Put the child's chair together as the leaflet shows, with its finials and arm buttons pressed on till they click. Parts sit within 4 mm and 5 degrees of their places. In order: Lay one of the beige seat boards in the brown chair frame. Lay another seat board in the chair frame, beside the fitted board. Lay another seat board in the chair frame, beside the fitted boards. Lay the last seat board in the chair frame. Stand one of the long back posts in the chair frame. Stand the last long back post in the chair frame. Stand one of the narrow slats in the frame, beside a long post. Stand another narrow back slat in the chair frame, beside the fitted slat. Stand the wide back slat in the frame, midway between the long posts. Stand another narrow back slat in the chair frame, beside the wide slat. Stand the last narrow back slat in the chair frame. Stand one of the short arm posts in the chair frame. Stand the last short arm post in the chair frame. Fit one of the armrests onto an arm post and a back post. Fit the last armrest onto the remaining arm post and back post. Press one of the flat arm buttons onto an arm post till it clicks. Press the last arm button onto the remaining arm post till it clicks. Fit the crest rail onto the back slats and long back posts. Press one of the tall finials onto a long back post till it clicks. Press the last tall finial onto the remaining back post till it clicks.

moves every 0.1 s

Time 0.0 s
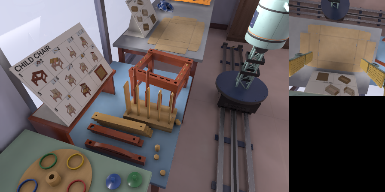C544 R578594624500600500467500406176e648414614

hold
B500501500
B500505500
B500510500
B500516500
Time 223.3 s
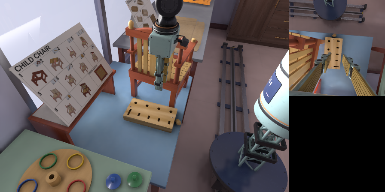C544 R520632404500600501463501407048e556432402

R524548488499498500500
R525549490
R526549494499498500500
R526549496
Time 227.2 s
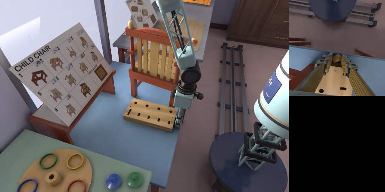C544 R549699404500600500469500405035e515501407

R500488493
R497487481500499500500
R492491469
R489494462501498499500
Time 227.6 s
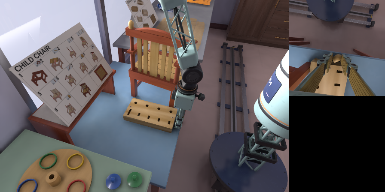C544 R547694397500600500470500405035e516496397

R488495460500498499500
R487496459499498500500
R486496460498497501500
R482497465498493501500
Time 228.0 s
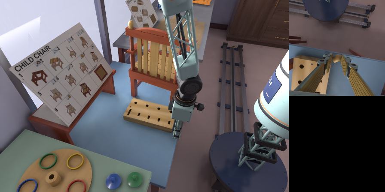C544 R542692379500600501473501404035e519492376

R477500473499489500500
R475502485499486500500
R474504494498483500500
R475504502498482501500
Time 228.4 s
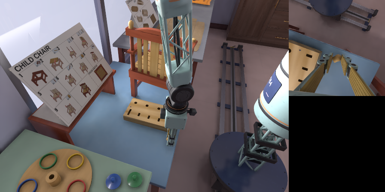C544 R532693371501600500493501400035e520491369

R477505505499483501500
R482507504500487501500
R487510502500491501500
R492511501500495501500
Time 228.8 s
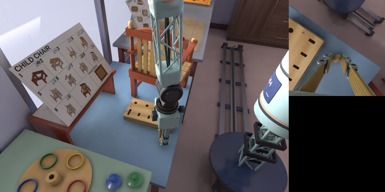C544 R524696373501600500514500401035e519494373

R497509501500498501500
R499505500
R500502500
hold
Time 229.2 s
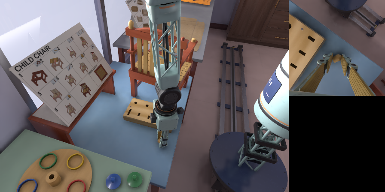C544 R523699373500600500516500401035e518496373

hold
R500500500500500500513
hold
hold
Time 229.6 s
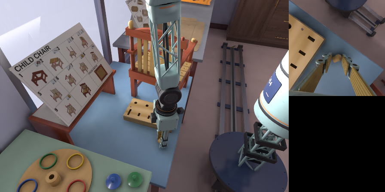C544 R523699373500600500516500401048e518496373

hold
hold
hold
R500492500
R500483500500501501500
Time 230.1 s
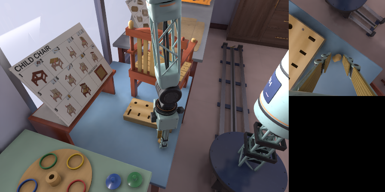C544 R523696373500600500516500401048e518495373

R499476498500504503500
R498474495501509504500
R498478492501513506500
R500484490502515507497
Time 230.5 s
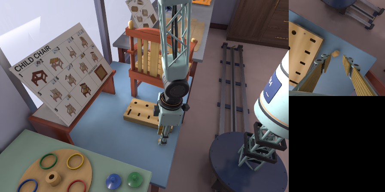C544 R522686371492600501501501400048e522485370

R502490490502516508500
R503492490503517508496
R505494491504516509500
R506496490505516509500
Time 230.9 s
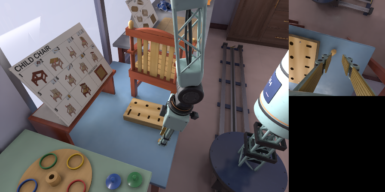C544 R524683367481598508476503403044e526483358

R507498491505515510500
R507500492506514510500
R507503494507514511500
R508504495508513512500
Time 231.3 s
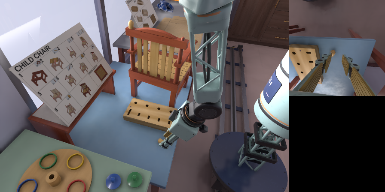C544 R526683364471594518457504410044e530487340

R508506496509512513500
R507507497510511514497
R506509498510511514500
R505509500510510515500
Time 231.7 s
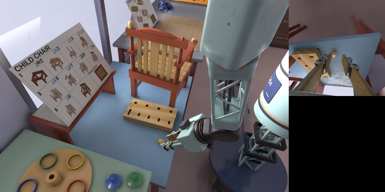C544 R529686363458583536439504420041e535500318

R504510502509509515500
R503511504509508514500
R502511506507506510500
R501510506505504507500
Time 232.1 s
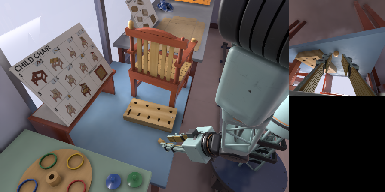C544 R530690365450571548431500428041e541517302

R500506504503502504500
hold
hold
hold
